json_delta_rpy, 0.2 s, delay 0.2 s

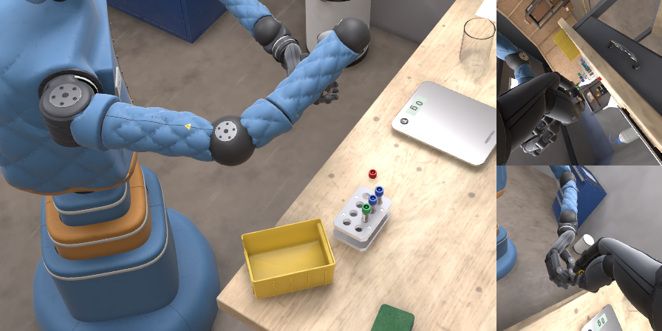R 603 -159 142, 0 0 -100, 1 100 0, 5, tips 17 37 123, 24 55 123, 6 61 124, -14 43 56. L 617 -147 80, 85 -52 -1, 52 85 0, 0, tips 23 -51 117, 25 -65 123, 6 -34 90, -14 -67 122. Camera 314 -1375 1409, 5 62 -78, 98 -17 -7

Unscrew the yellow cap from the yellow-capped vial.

{"right": {"position": {"x": -0.2, "y": -0.1, "z": 4.2}, "grip": 0.00}}
